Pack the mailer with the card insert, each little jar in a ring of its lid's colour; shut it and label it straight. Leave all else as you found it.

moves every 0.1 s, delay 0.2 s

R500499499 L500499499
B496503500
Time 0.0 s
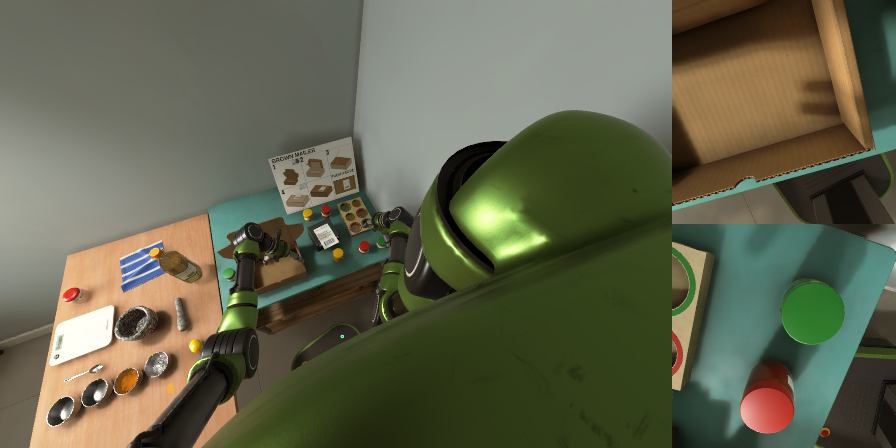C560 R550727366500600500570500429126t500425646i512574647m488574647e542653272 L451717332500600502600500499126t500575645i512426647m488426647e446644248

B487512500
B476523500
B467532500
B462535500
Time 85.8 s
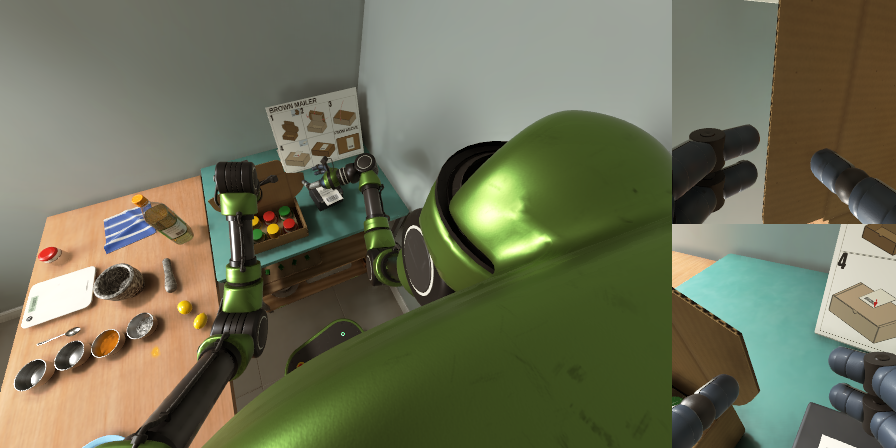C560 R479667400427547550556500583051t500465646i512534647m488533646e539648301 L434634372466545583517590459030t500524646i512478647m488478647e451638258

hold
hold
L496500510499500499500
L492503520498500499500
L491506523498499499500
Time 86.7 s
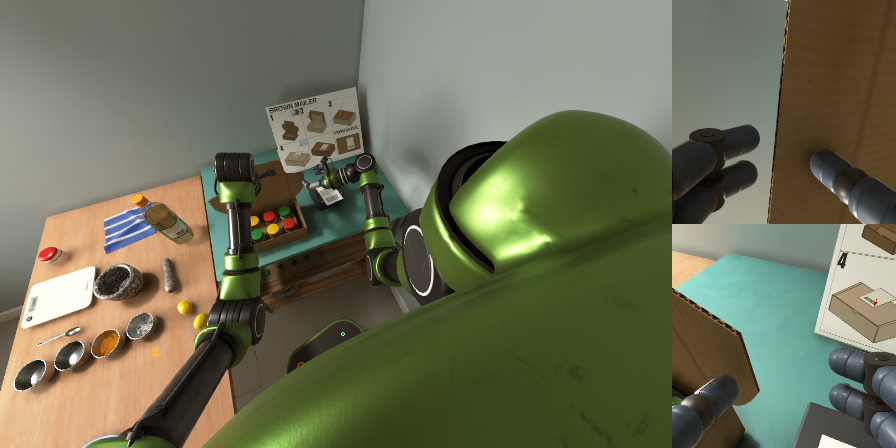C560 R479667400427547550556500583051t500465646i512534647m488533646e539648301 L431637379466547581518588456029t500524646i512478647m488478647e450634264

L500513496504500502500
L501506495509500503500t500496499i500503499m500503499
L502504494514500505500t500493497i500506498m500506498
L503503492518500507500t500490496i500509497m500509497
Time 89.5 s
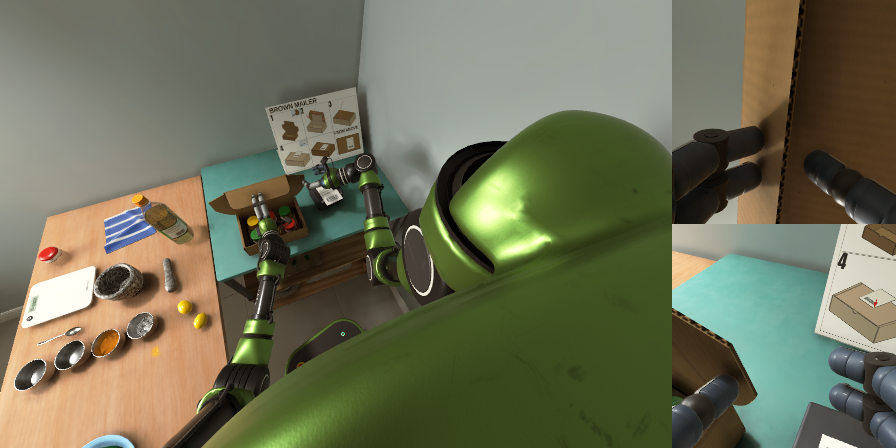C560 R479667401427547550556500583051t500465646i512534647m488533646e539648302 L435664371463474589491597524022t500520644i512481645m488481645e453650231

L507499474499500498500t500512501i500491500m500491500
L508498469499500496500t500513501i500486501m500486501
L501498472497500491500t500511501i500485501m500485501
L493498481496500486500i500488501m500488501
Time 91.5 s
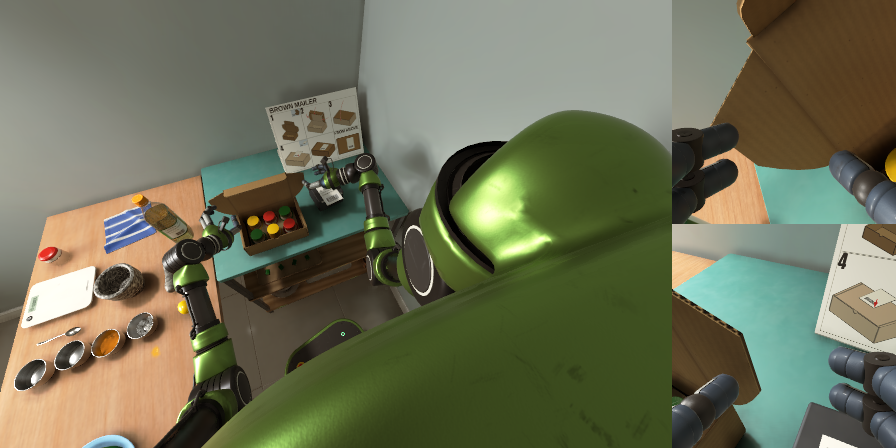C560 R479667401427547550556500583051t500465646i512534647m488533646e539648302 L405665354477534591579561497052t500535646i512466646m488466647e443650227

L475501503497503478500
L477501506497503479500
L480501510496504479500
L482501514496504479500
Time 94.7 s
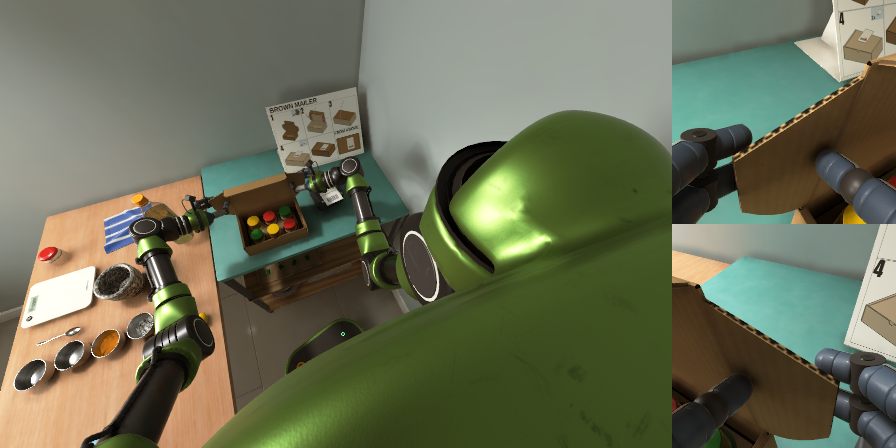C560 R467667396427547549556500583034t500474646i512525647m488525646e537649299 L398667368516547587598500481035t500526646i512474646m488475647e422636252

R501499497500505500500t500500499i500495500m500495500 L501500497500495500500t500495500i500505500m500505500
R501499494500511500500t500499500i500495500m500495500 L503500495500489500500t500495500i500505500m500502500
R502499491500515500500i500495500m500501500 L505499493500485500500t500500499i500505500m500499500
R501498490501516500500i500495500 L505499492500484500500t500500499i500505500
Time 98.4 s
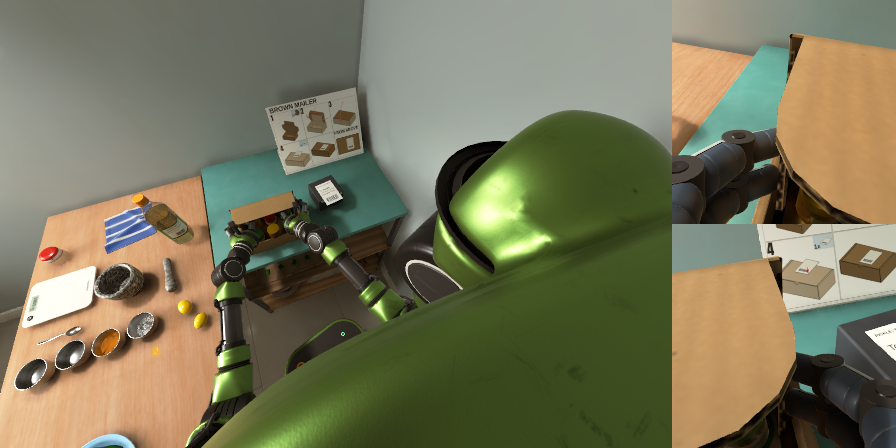C560 R465675372478537590597500524000t500490644i512506647m488506645e552651262 L416675352452537579585500552000t500509644i512494646m488492645e450652215

Rt500506498m500496499 Lt500501500i500499500m500499500
Lt500503500i500498500m500498499
R499503500 Lt500504500i500498499m500497499
L500501500t500505500i500497499m500496499
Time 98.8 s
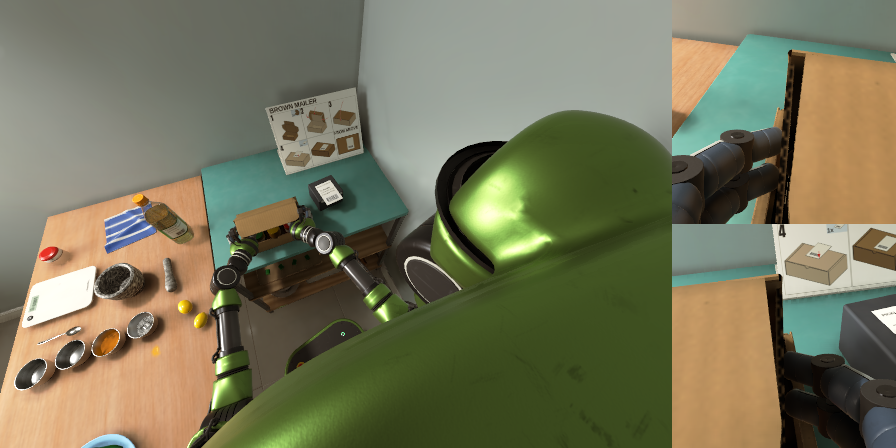C560 R467681369471537588595500531000t500490644i512506646m488505644e554651259 L417681349458537583589500545001t500510644i512491647m488491645e451653213

Lt500506501i500491500m500492501
Lt500506502i500490500m500490502
R498502500 Li500492500m500491501
Lt500503501i500497500m500498501
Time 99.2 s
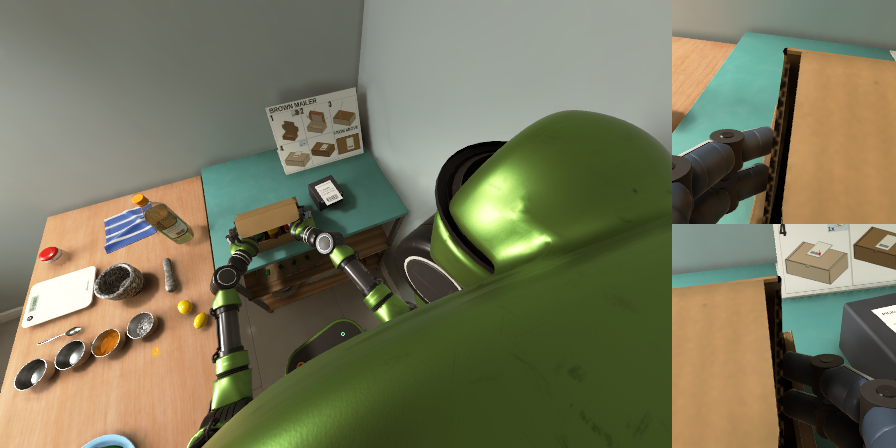C560 R467681369471537588595500531000t500489644i512505646m488505644e554651259 L417681349459538583590500545012t500515644i512486646m488485645e451653213

R498502500500499500500 Li500501500
hold
L500499498
L503498492m500501500
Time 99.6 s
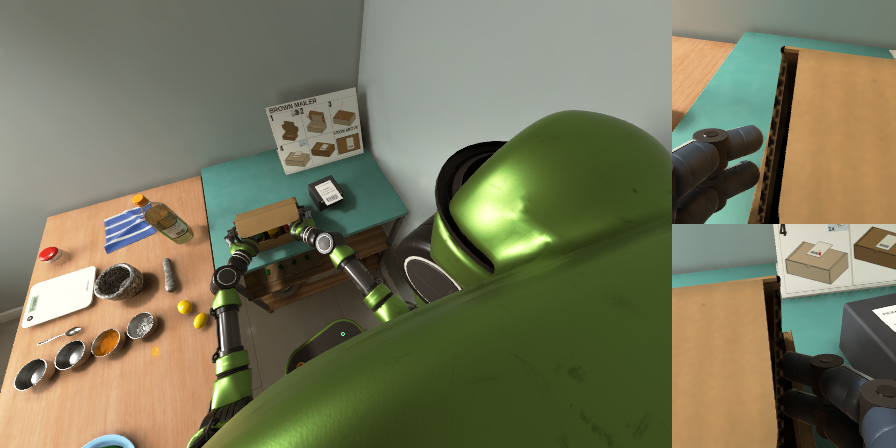C560 R467681369471537588595500531000t500489644i512505646m488505644e553651259 L417681349459538583590500544022t500519645i512480646m488479647e451653213

L507497485
L510496478
Rm500497498 L511493473499501500500t500502500i500498500m500499500
L511490465496503499500
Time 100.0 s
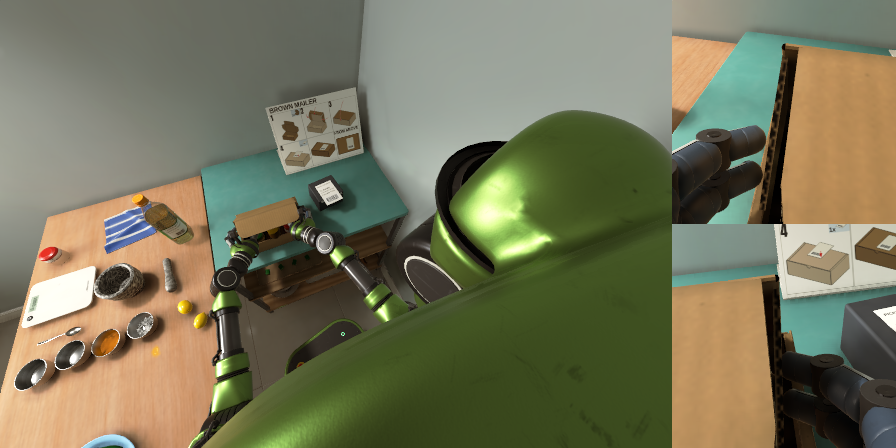C560 R467681369471537588595500532000t500489644i512505646m488505644e553651259 L418681347459538583590500544022t500520646i512481646m488481647e452653211

L511483460492506498500
L511472461487509497500
L510462468484511496500
L509454488483511496500
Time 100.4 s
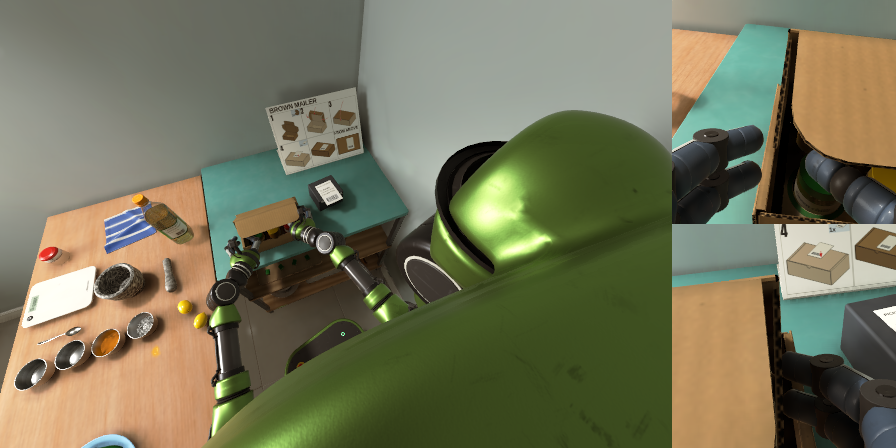C560 R467681369471537588595500532000t500489644i512505646m488505644e553651259 L422678335462542582591501541024t500521646i512479646m488480647e455652201

L507452509483511496500
L505457531484510497500
L503465546484509497500
L503476555485508497500
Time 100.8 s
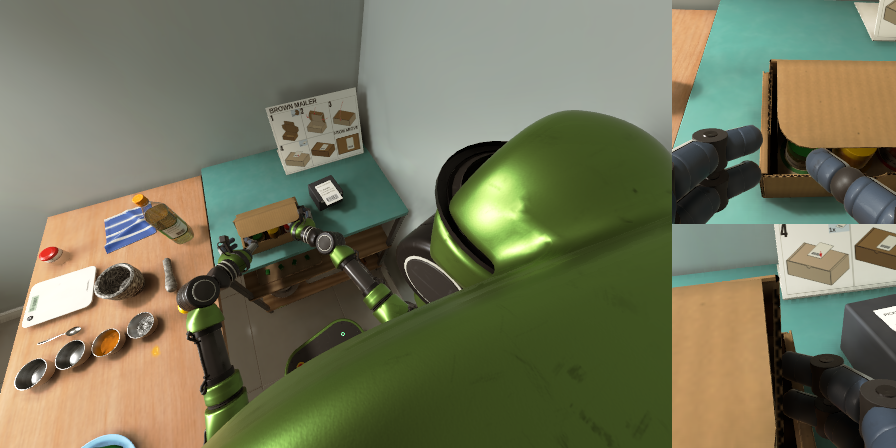C560 R467681370471537588595500532000t500489644i512505646m488505644e553651259 L426663330475559577596504528025t500522646i512479646m488480647e454653205

L504485559486508497500
L505499558487508496500
L505510557487507496500
L506521552487507496500
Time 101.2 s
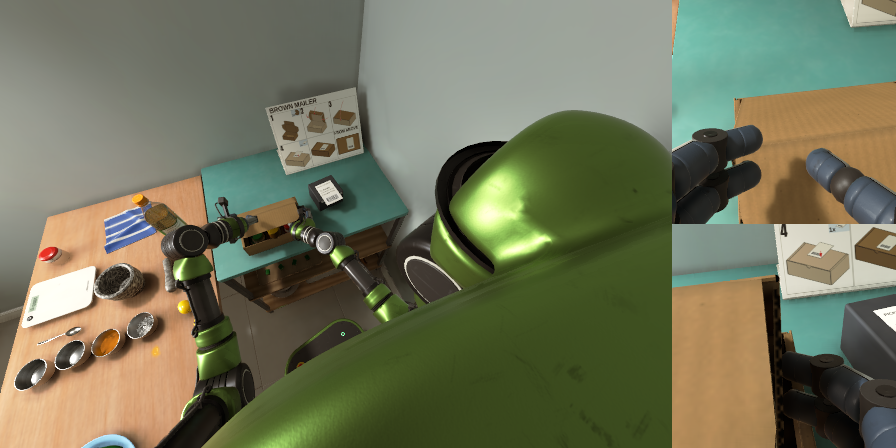C560 R467681369471537588595500532000t500489644i512505646m488505644e554651259 L428654347485573567598504517025t500522646i512479646m488480647e444649233

Rt500506498m500496498 L506527545488507496500
L507529529491506497500
L507527513494504498500
L507521499497502499500
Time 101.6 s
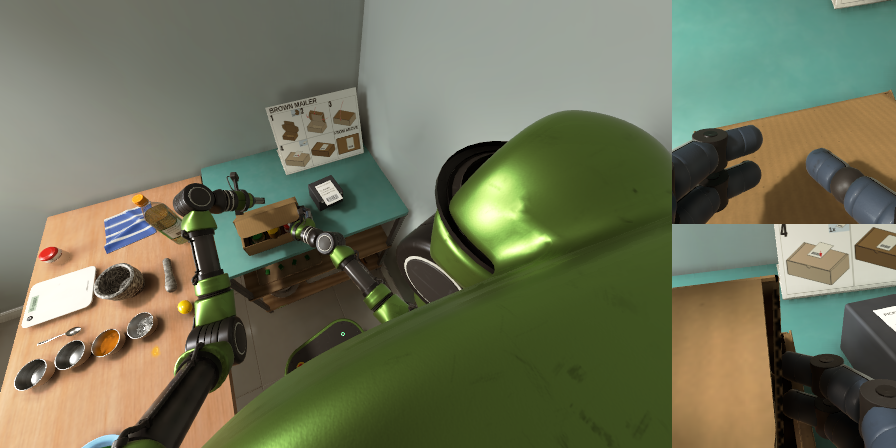C560 R467681369471537588595500532000t500489644i512505646m488505644e554651258 L430661366495584554600502508025t500522646i512479646m488480647e438639255

L505514493
hold
L501503496
hold
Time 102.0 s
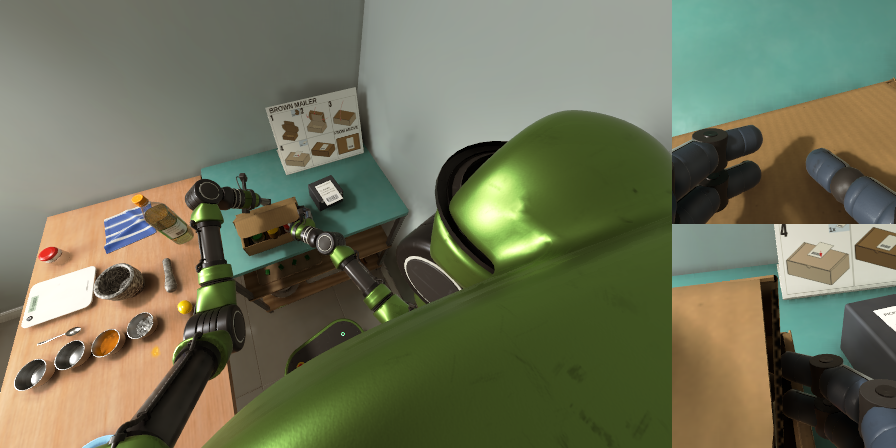C560 R467681369471537588595500532000t500489644i512505646m488505644e554651258 L433669368498587550600500504025t500522646i512479646m488480647e439637258

hold
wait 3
L499499499
L498499498
hold
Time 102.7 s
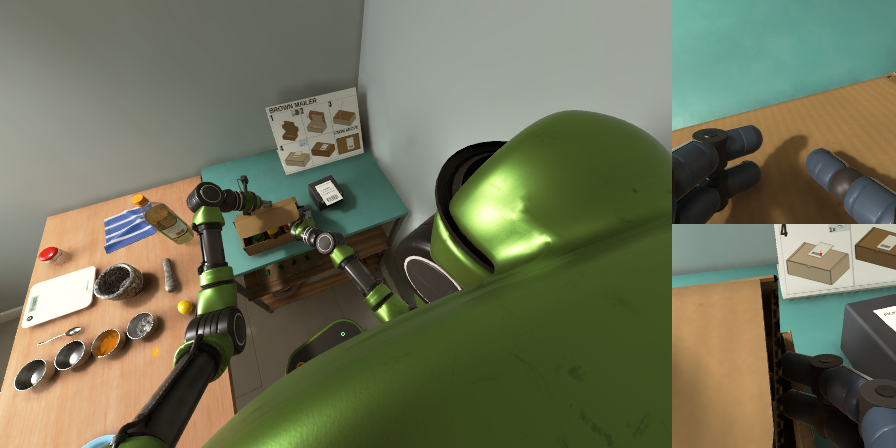C560 R467681369471537588595500532000t500489644i512505646m488505644e554651258 L433670368498587550600500504025t500522646i512479646m488480647e439638258

hold
hold
R500499499500500500500
hold
hold
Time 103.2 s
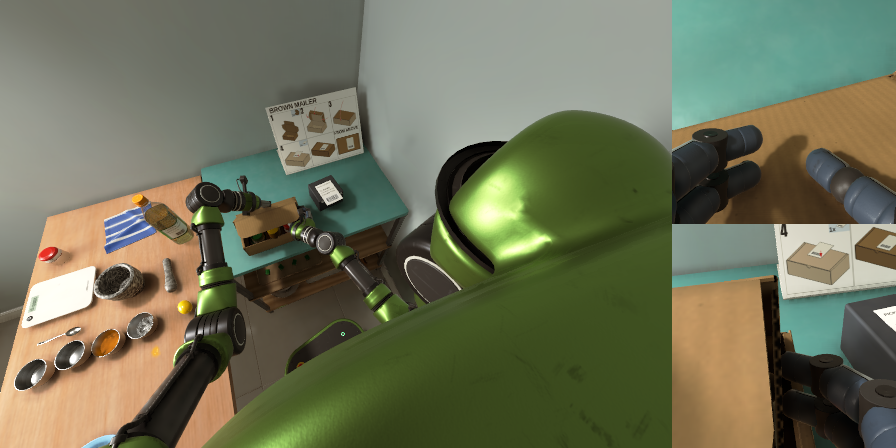C560 R467681369471537588595500532000t500489644i512505646m488505644e554651258 L432670368498587550600500504025t500522646i512479646m488480647e438638258

Ri500487493m500495497 L500499499
hold
R500499499500500500500
hold
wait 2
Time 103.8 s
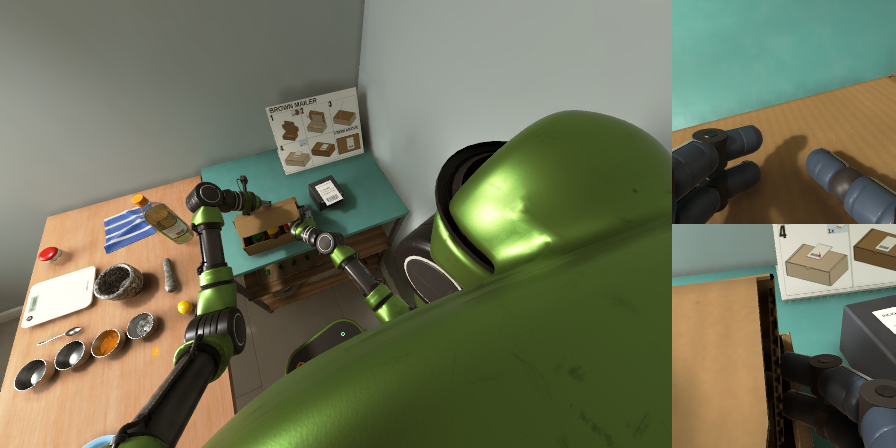C560 R467680369471537588595500531000t500489645i512505646m488504643e554651258 L432670368498587550600500504025t500522646i512479646m488480647e439638257

hold
Rt500503499i500493497m500497499
Rt500501500i500499500m500499500
Rt500499500i500501500m500501500
Rt500497500i500502500m500503500
Rt500496500i500503500m500503500
Rt500492500i500510499m500508500
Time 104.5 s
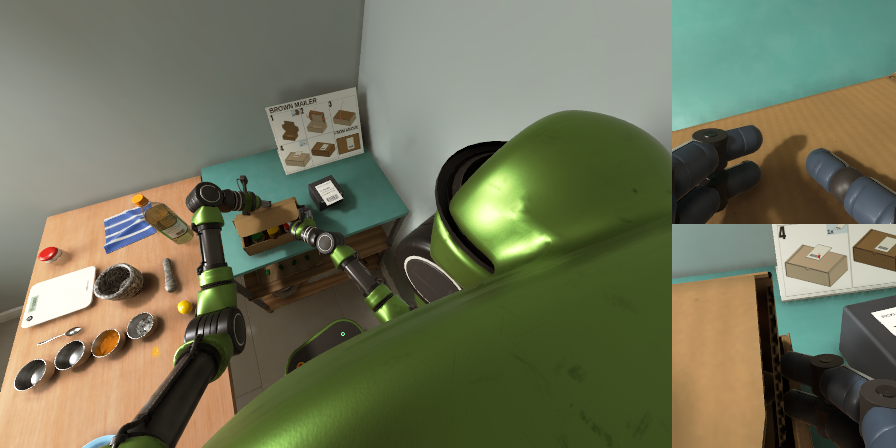C560 R467680369471537588595500531001t500488645i512506647m488506644e554651258 L432670368498587550600500504025t500522646i512479646m488480647e439638257

Rt500495500i500513499m500511501
Rt500496500i500510500m500512502
Ri500505500m500507502
Ri500501501m500501502
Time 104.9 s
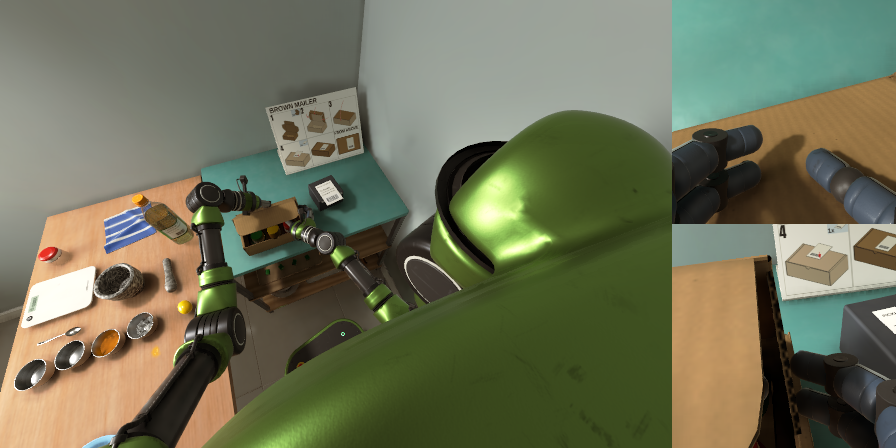C560 R467680369471537588595500531015t500482645i512515646m488514644e554651258 L432670368498587550600500504025t500521646i512479646m488480647e439638257

Rm500499501
hold
R501499495
R503500488500499499500
R506500480t500504501i500494500m500495500
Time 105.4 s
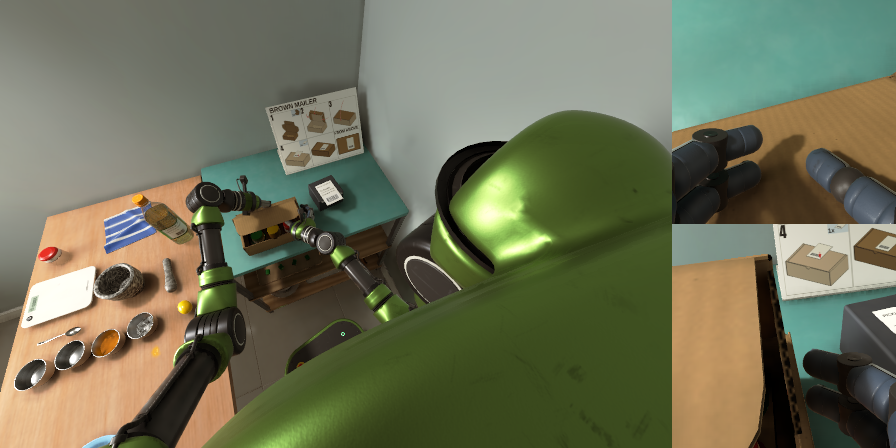C560 R467680369471537588595500531022t500480645i512519647m488519647e554651258 L432670368498587550600500504025t500521646i512479646m488480647e439638257

R508499473500499499500
R511502467500498499500t500504501i500494500m500494500
R515509460500496497500t500503500i500498500m500497500
R514513453500493497500t500504498i500496498m500497499 L501500498
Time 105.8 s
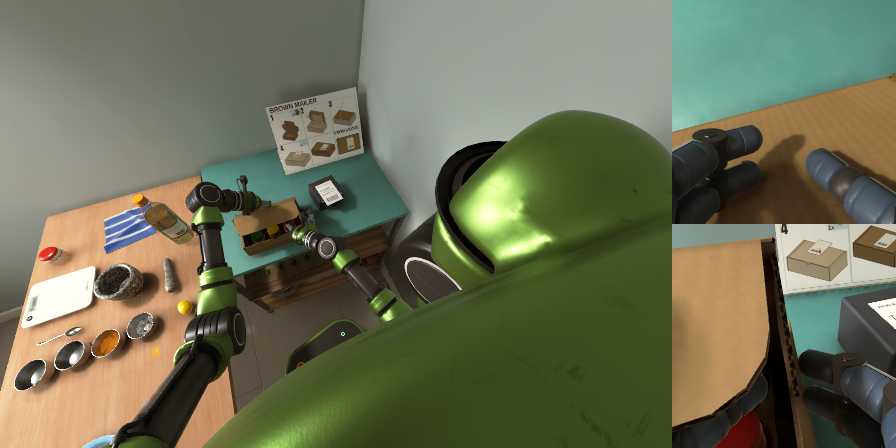C560 R469681363470537588595499532016t500483646i512516647m488516647e558649254 L432670368498587550600500504025t500521646i512479646m488480647e439638257

R507507447501488497500t500509496i500492497m500493497 L503502496
R496495449503485499500t500513495i500489496m500490496 L505504495
R484478459506483503500t500499501i500501501m500500501 L506505493t500501500
R475466473508483506500t500500501i500499500m500499500 L506505494
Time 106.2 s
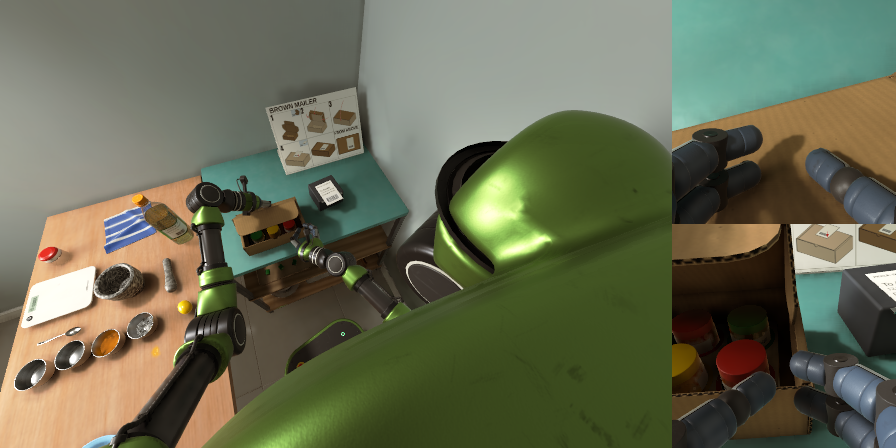C560 R473684345463538585591496542002t500490643i512509645m488510645e571644245 L433670367498587550600500504024t500521645i512479646m488480647e439638257

R471461486510484509500t500494503i500505502m500504502 L506505494t500502500
R470463496512487511500 L506505495t500502500
R470468503514489513500 L504503496
R472476507514491513500 Lt500502501m500503499
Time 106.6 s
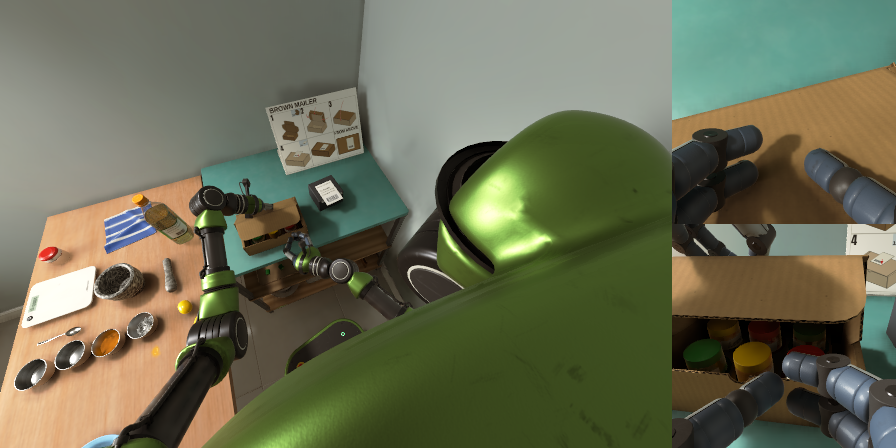C560 R465674337446529579582497557000t500491644i512508645m488508645e573643245 L434672366498587550600500504025t500521645i512479646m488478647e440639255

R477487509512493512500 Lt500499500i500501500m500504499
R484497509509495510500 Lt500495499i500503499m500506498
R491505507 Lt500492498i500506499m500508498
R496511504503499503500 Lt500501501i500499501m500503500
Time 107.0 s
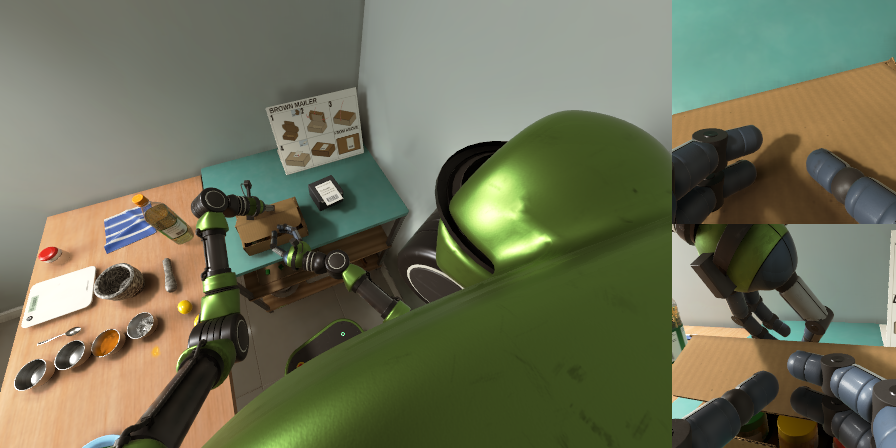C560 R455665338434507575575499566005t500488645i512511646m488510646e567646249 L435672365498587550600500504026t500522645i512479646m488477647e440640255

R498517502 L502500498t500504501
R499519501 L502501498i500497501m500502500
R499520501 L502502498m500503499
R499519503 L502502498
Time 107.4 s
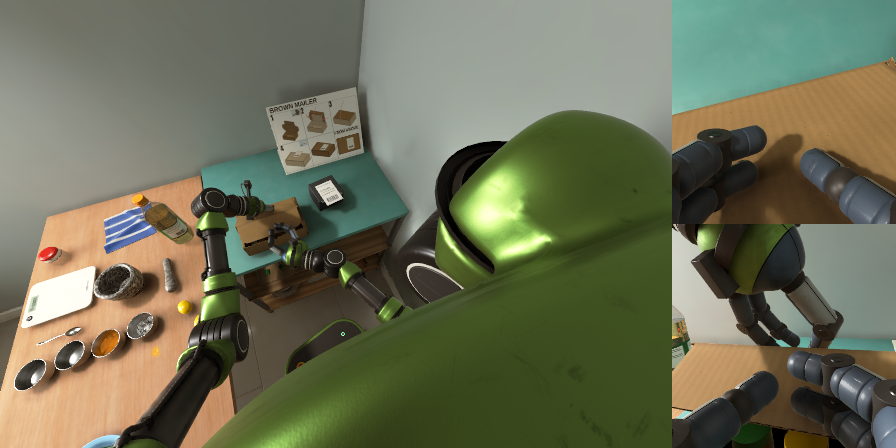C560 R453668341432500574574500568005t500488645i512511646m488510646e563648252 L435672365498587550600500504023t500519645i512481647m488478647e440640254

R497519507 L502501498m500504499
R496517510 L502501497
R495515512m500501501 L502502497
R495513511 L503503496
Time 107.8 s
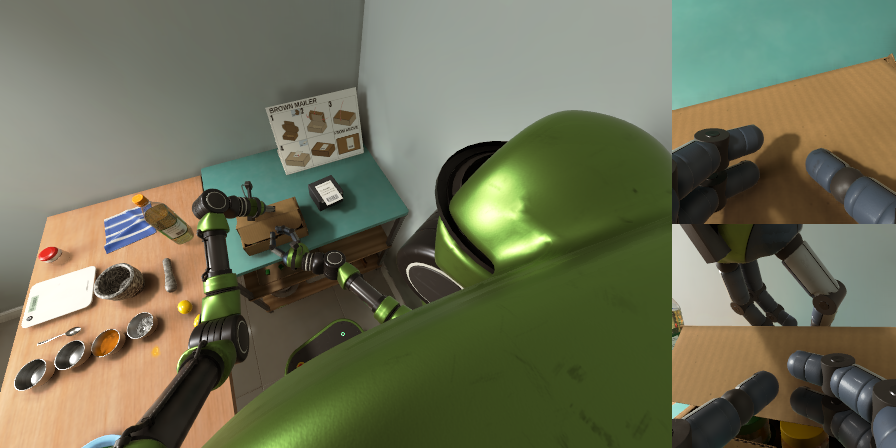C560 R452675342432500574574499567005t500488645i512511646m488510646e561649254 L436673365498587550600500504025t500521645i512480647m488479647e441640254

R496512508m500502501 L503504496
R498511504m500502501 L503505495
R499510501 L503506495
R500510499m500503501 L503506495m500502499
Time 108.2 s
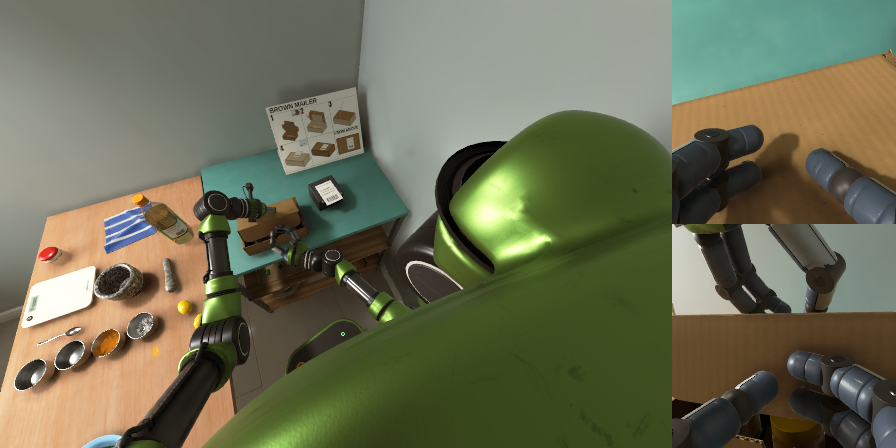C560 R450680346432500574574500568005t500488645i512511646m488510646e557650258 L436674364498587550600500504024t500521645i512480647m488480647e441641253

R501510498 L503507495m500502499
R501508496 L503508495
R502505493m500504502 L503510494
R504501490 L504512493
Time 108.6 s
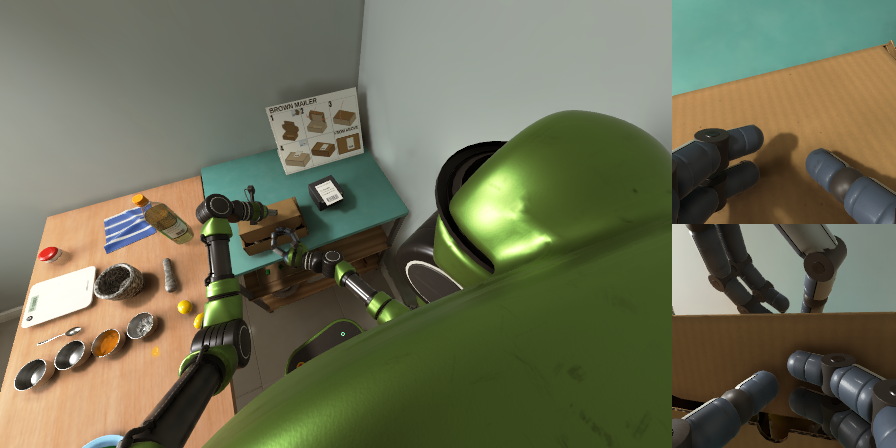C560 R450684346433500574574500567005t500488645i512511646m488510646e556651259 L437676363498587550600500504025t500521645i512480647m488479647e442642251

R506499486 L504512493m500504499
R507497483 L503512494
R507497481m500499499 L502512496
R508495480 L502514496
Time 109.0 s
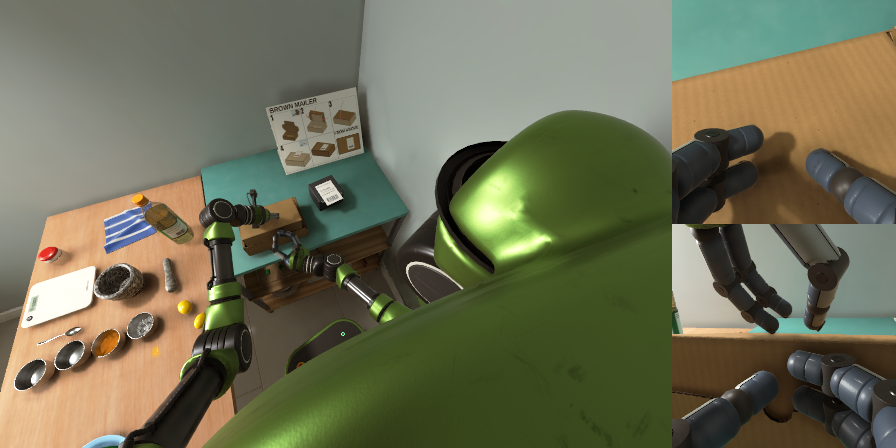C560 R452685343433500574574500567006t500488645i512511646m488512647e558650257 L438680361498587550600500504025t500521645i512480647m488478646e442643249

R508495481 L502516496
R507495484m500499500 L501515497
Lm500503500
R501498495 Lm500502501
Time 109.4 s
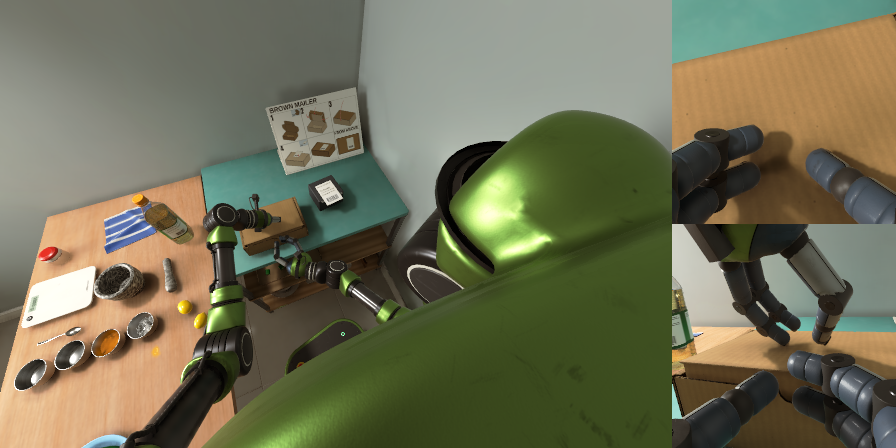C560 R454684337433500574574500567006t500488645i512511646m488511647e563648254 L439684360498587550600500504024t500521645i512480647m488480646e443643248

hold
L500501499m500501501
hold
hold
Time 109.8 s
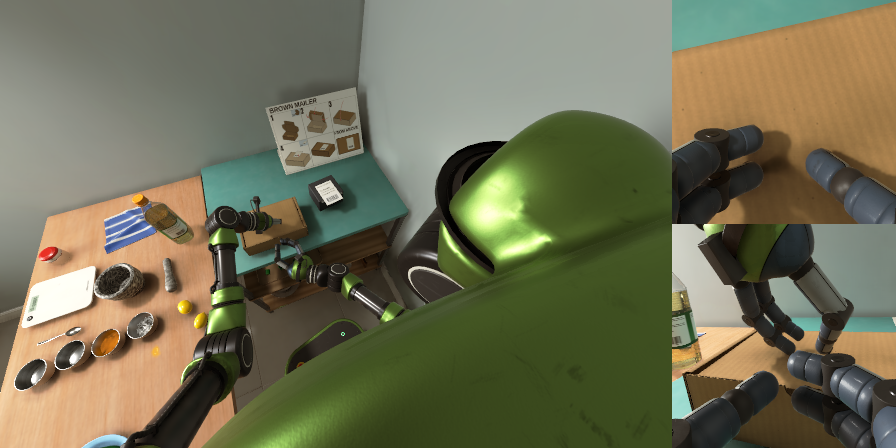C560 R455683334433500574574499567006t500488645i512511646m488511647e565648253 L439686360498587550600500504024t500521645i512480647m488481646e443644248

R502498505503499499500t500496500i500504500m500504500 L500493499m500499500
R503497511507498497500t500492500i500508500m500508500 L500485499500499499500t500496500i500505500m500505500
R505496520512497495500 L500476502498498499500t500495500i500506500
R507496527516496494500 L499473504495497499500i500506500m500505500
R512496533518494492500 L499475508491496499500i500501500m500501500
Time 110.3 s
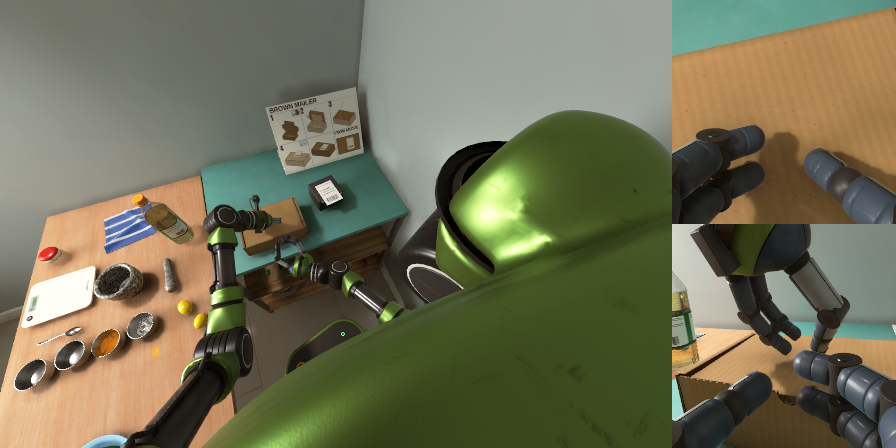C560 R456683337431497573573495568016t500483645i512516646m488516647e563648253 L439684360498587549600500504020t500519645i512482647m488483647e443644248

R516496536519494491500 L498477513487494498500t500496499i500503499m500503499
R523496535518494489500 L498479517483493498500t500497500i500502500m500501500
R528496531518495487500 L498480519482492497500t500497499i500504499m500503499
R533495526517497485500 L498480518482492497500t500493497i500507498m500507498
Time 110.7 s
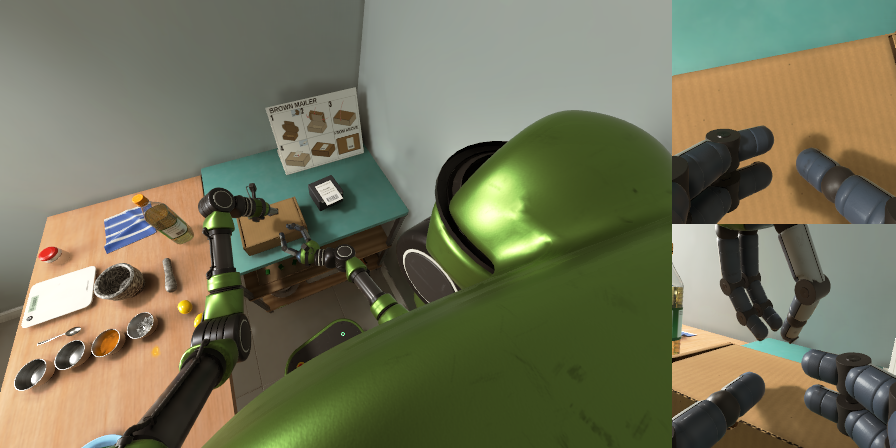C560 R460681349426489566566472570021t500480645i512519646m488519647e554650254 L438675363497592538599499510011t500515645i512486647m488487646e442640255

R536495521516498484500 L498481517483492498500t500500501i500499500m500499500
R537494517514499483500 L498483514486493498500i500498501
R537494515513500481500 L498487511489494499500
R537495513512501480500 L499491507492496499500
